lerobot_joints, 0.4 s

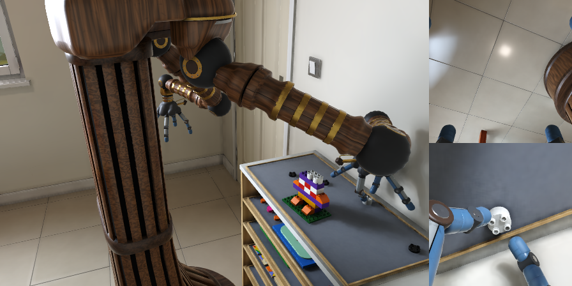R joints 55 69 -104 98 63 -75 34, 680 -274 50, 10 3 -99, 96 26 11, 38, tips 0 -29 179, 146 0 158, 0 28 179, -146 0 158. L joints 10 43 92 104 -44 -99 38, 250 730 15, 0 0 -100, 86 -50 0, 195, tips 0 110 179, 110 0 179, 0 -110 179, -110 0 179. Torso joints 414. Base. Camera -238 -1031 767, 36 83 -42, 91 -41 -4
{"right_j1.pos": 55.0, "right_j2.pos": 69.2, "right_j3.pos": -104.5, "right_j4.pos": 98.5, "right_j5.pos": 63.3, "right_j6.pos": -74.5, "right_j7.pos": 34.1, "right_grip.pos": 19, "right_thumb_x.pos": 0.0, "right_thumb_y.pos": -29.0, "right_thumb_z.pos": 179.0, "right_index_x.pos": 145.7, "right_index_y.pos": 0.2, "right_index_z.pos": 157.9, "right_middle_x.pos": 0.2, "right_middle_y.pos": 28.4, "right_middle_z.pos": 178.9, "right_ring_x.pos": -145.7, "right_ring_y.pos": -0.1, "right_ring_z.pos": 157.9, "left_j1.pos": 10.4, "left_j2.pos": 43.5, "left_j3.pos": 92.2, "left_j4.pos": 104.1, "left_j5.pos": -44.2, "left_j6.pos": -98.9, "left_j7.pos": 37.9, "left_grip.pos": 100, "left_thumb_x.pos": 0.0, "left_thumb_y.pos": 109.7, "left_thumb_z.pos": 178.8, "left_index_x.pos": 109.8, "left_index_y.pos": 0.0, "left_index_z.pos": 178.8, "left_middle_x.pos": 0.0, "left_middle_y.pos": -109.8, "left_middle_z.pos": 178.8, "left_ring_x.pos": -109.8, "left_ring_y.pos": 0.0, "left_ring_z.pos": 178.8, "t1.pos": 413.6, "forward.pos": 0.0, "left.pos": 0.0, "turn_left.pos": 0.0}

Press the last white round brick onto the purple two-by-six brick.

{"right_j1.pos": 54.8, "right_j2.pos": 67.8, "right_j3.pos": -105.3, "right_j4.pos": 97.0, "right_j5.pos": 62.0, "right_j6.pos": -73.5, "right_j7.pos": 33.6, "right_grip.pos": 19, "right_thumb_x.pos": 0.0, "right_thumb_y.pos": -29.0, "right_thumb_z.pos": 178.8, "right_index_x.pos": 146.9, "right_index_y.pos": 0.2, "right_index_z.pos": 157.2, "right_middle_x.pos": 0.2, "right_middle_y.pos": 28.8, "right_middle_z.pos": 179.1, "right_ring_x.pos": -146.9, "right_ring_y.pos": -0.1, "right_ring_z.pos": 157.2, "left_j1.pos": 10.4, "left_j2.pos": 43.5, "left_j3.pos": 92.2, "left_j4.pos": 104.1, "left_j5.pos": -44.2, "left_j6.pos": -98.9, "left_j7.pos": 37.9, "left_grip.pos": 100, "left_thumb_x.pos": 0.0, "left_thumb_y.pos": 109.7, "left_thumb_z.pos": 178.8, "left_index_x.pos": 109.8, "left_index_y.pos": 0.0, "left_index_z.pos": 178.8, "left_middle_x.pos": 0.0, "left_middle_y.pos": -109.8, "left_middle_z.pos": 178.8, "left_ring_x.pos": -109.8, "left_ring_y.pos": 0.0, "left_ring_z.pos": 178.8, "t1.pos": 413.7, "forward.pos": 0.0, "left.pos": -0.1, "turn_left.pos": 0.0}
